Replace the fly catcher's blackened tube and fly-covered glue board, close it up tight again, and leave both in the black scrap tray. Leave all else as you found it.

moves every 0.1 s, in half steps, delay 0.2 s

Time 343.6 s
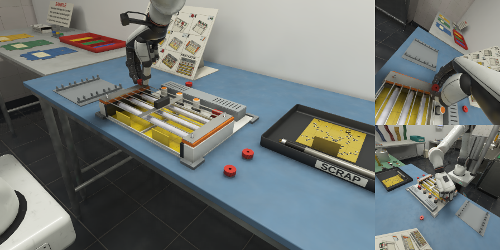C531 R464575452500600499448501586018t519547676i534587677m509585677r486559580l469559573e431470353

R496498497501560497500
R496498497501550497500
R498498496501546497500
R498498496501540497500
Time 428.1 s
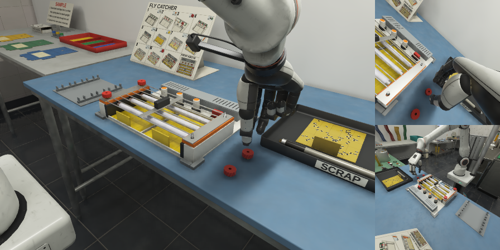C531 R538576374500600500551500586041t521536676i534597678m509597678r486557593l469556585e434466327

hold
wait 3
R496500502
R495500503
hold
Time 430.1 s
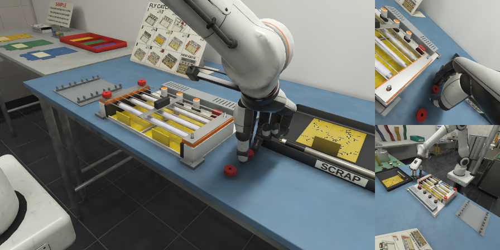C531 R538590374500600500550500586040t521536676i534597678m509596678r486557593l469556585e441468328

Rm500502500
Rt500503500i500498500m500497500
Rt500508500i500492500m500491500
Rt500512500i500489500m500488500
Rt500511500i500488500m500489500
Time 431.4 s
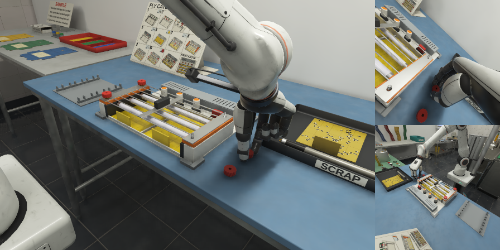C531 R538590374500600500550500586017t522546676i534583677m509586678r486557590l470556581e441469328

Rr500501496l500501497
R499496498r500501496l500501497
R499488498
R500474500500498500500r499501497l500501497
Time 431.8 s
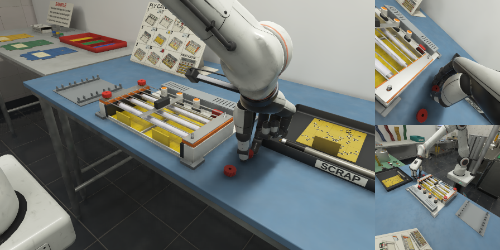C531 R538590374500600500550500586018t522546676i533583677m509586678r486557585l470558577e441469328

R500454500500488500500
R498436501500476500500
R497418504500460500500t499514496m500491496r500502498l500501498
R494410510501448502500t500515495i499495498m499490496
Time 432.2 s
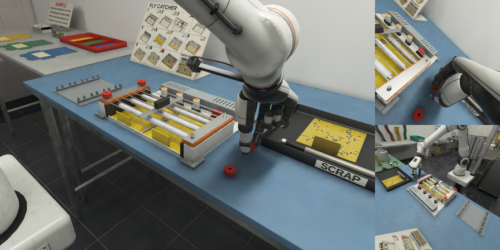C531 R538583374501600500545500589018t522546676i533583677m509586678r486558581l469559574e440468328

R488422523501432502500t500517495i499494498m499489496r500502499
R481446536499420503500t500518495r499502499
R476472548500414504500
R473486554500414504500m500489495
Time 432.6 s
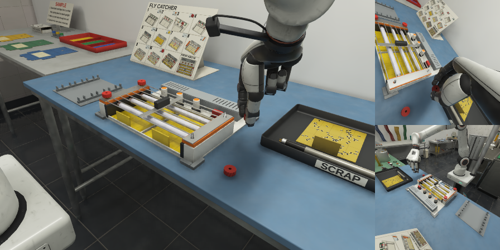C531 R536566378502600500502500600017t521546676i533583677m509586678r486560579l469560572e441468328

R471496555498414505500
R469504556498416505500
R472518552500422504500
R475530546500434504500
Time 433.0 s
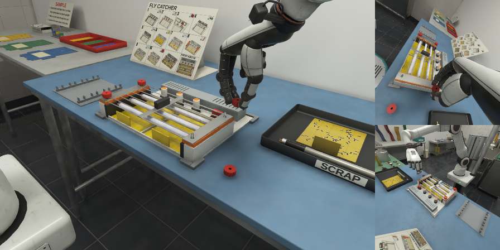C531 R530563390502600500441501581017t521547676i534583677m509586678r485561579l469560572e455476335

R485532527497460504500
R492526511497484504500
R496514500
hold
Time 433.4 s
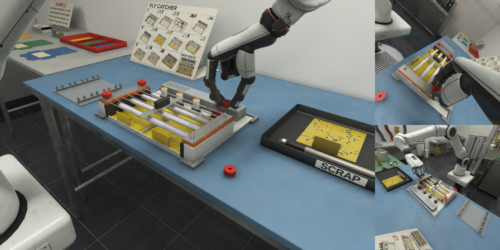C531 R526569398501600500414501551017t521547676i534583677m509586678r485561579l469560572e463485346

hold
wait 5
R500500500
R500504500502500499500
R497508499
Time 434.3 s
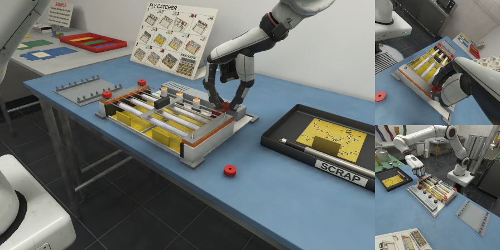C531 R526570398500600500414500551017t521547676i534583677m509586678r485561579l469560572e464486346

R497508499
R497508499
R497510499
R497510499
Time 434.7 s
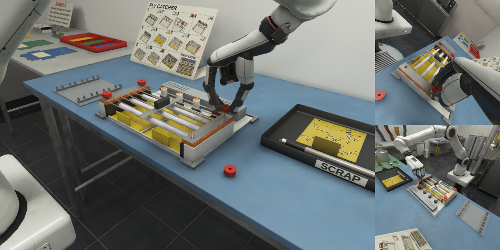C531 R526572398500600501414500551017t521547676i534583677m509586678r485561579l469560572e464486346

R499508498
R499508498
R497508499
R497508499499500498500
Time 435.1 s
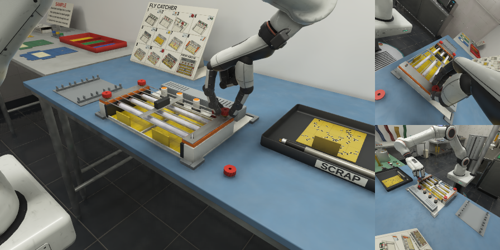C531 R526575398500600501414500551017t521546676i534583677m509586678r485561579l469560572e465487346

R499498498500500500500
hold
hold
hold
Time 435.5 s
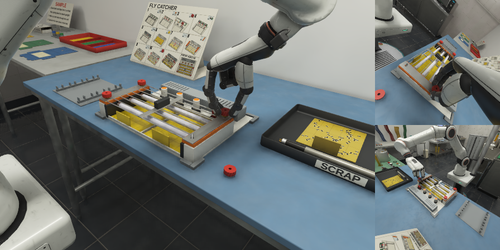C531 R526575398500600501414499551017t521546676i534583677m509586678r485561579l469560572e465487346

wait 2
R497500499499516498500
R497500499499536498500
R495500498499556498500
R496500500499572498500
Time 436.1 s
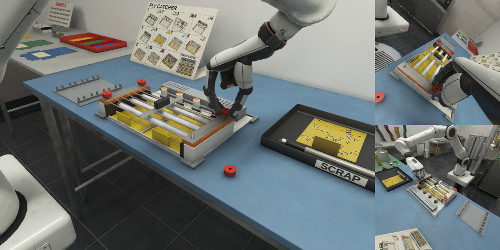C531 R526575398500600500419500558017t521546676i534583677m509586678r485561579l469560572e464486346

R496500500500580500500
R496500500502584499500
R496500500503584496500
R496500500502582495500
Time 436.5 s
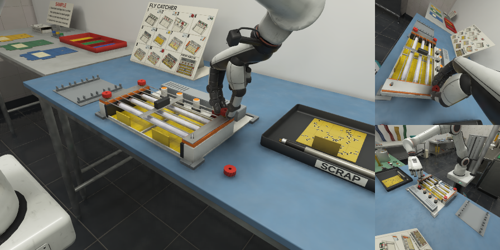C531 R526575398499600498461501592017t520546676i534582677m509586678r485561579l469560572e455477339

R496500500501576497500
R496500500501572497500
R496500500500564496500
R496500500500558496500
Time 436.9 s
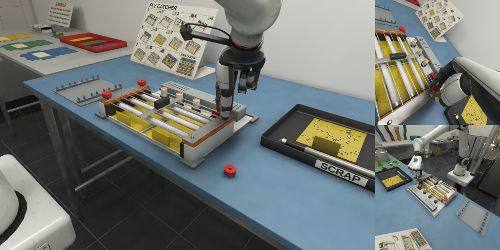C531 R526575398498600499520501598017t520546676i533582677m509586678r485561579l469560572e439468334

R498500501499550498500
R498500501499544498500
R497502499499540498500
R497502499498534496500
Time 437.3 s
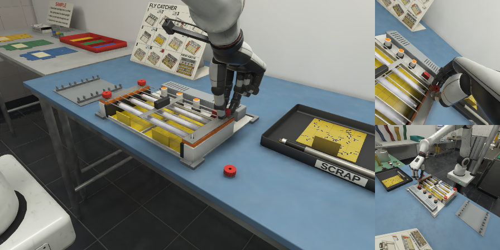C531 R526575399498600500558501581017t519546676i534582677m509587678r485561579l469560572e428465331

R497502499499530498500
R497502499499528498500
R497502499497526499500
R497502499497524499500
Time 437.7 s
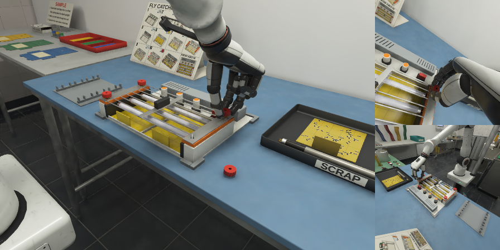C531 R526575399499600500577500564017t519547676i534582677m509587678r485561579l469560572e423463331

R497502499498524501500
R497500499500524500500t503518494m499488495
R499502498499526498500
R497502499497526499500
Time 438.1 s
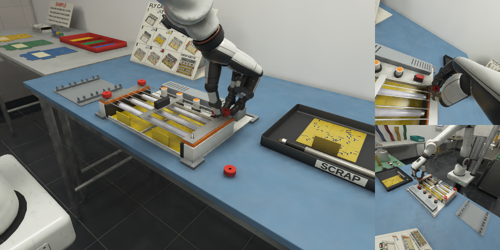C531 R526575399499600500588501548017t519547676i534582677m509587678r485561579l469560572e421463331

R500500500498528501500
R500500500498534501500
R500500500497542499500
R500500500497548499500
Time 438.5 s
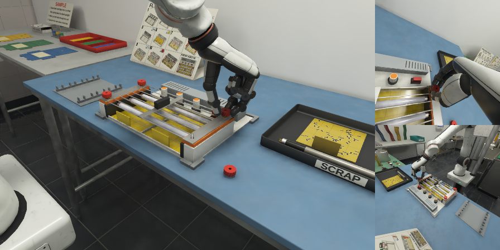C531 R526575399499600501596501529017t520547676i534583677m508586678r485561579l469560572e421463332

R500500500497562499500
R502500499497574499500
R502500499497584499500
R502500499497586499500
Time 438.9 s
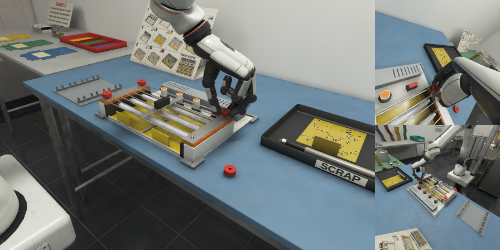C531 R526575399499600501599501487017t520547676i534583677m508587678r485561579l469560572e423464335

R502500499498588501500
R504498498498588501500
R504498498498590501500
R503500496498592501500
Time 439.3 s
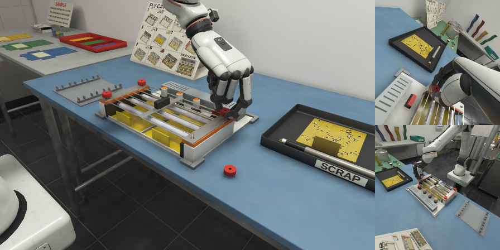C531 R527575399500600502571501429017t521546676i534583677m508586678r485561579l469560572e432469348

R503500496498592501500
R501498497499594503500
R501498497499596503500
R501500497501598502500
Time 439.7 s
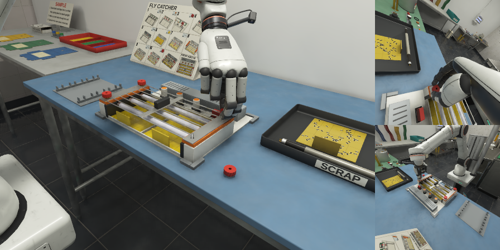C531 R527575399501600501509501400017t520546676i534582677m508586678r485561579l469560572e446479360

R500500496501598502500
R500500496501596502500
R500500496501594502500
R498500496503584501500
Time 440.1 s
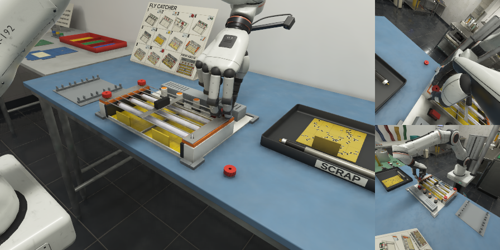C531 R527575398501600500439501421017t520547676i534582677m508586678r485561579l469560572e460493365

R499500498503564501500
R499498498503540501500
R499498498503520501500
hold
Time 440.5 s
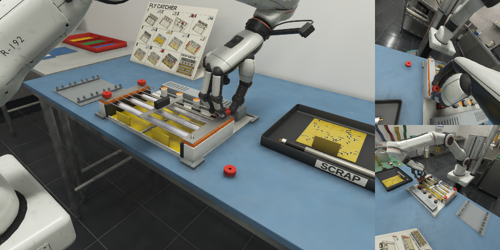C531 R527575398501600499407500464017t520547676i534583677m508586678r485561579l469560572e468498361

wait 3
Rt502509498i499497499m500494498
Rt500499500i500499500m500499500
Ri500501500m500501500
R499500498500498500500t500499500i500502500m500501500
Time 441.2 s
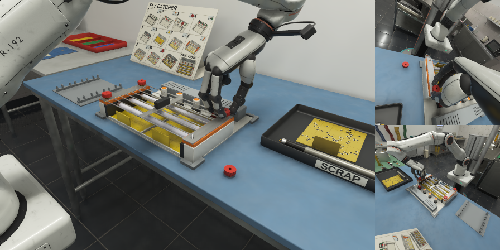C531 R527575398500600500405500469018t520546676i534583677m508587678r485561579l469560572e469498360

R500498500500482500500t500499500i500502500m500502500
R498496501500462500500t500498500i500503500m500502500
R496496502499436498500t500493500i500508500m500507499r500498505l501498505
R496494502499416498500t501494500i500508500l500498504
R496492502500404500500m500504499r500498510l501497508
